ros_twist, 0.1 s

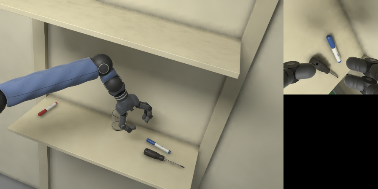R 533 -1021 135, -21 -54 -81, 7 -84 54, 46, tips 0 -35 158, 15 33 160, -15 33 160. Camera -308 -455 940, 71 -46 -53, -44 -88 17

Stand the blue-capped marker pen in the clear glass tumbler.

twist: {linear: {x: 0.006, y: -0.078, z: -0.065}, angular: {x: 0.70, y: 0.42, z: 0.77}}
gripper: {position: 0.046}
thumb: {thumb_x: 0.000, thumb_y: 0.000, thumb_z: 0.000}
index: {index_x: 0.000, index_y: 0.000, index_z: 0.000}
middle: {middle_x: 0.000, middle_y: 0.000, middle_z: 0.000}
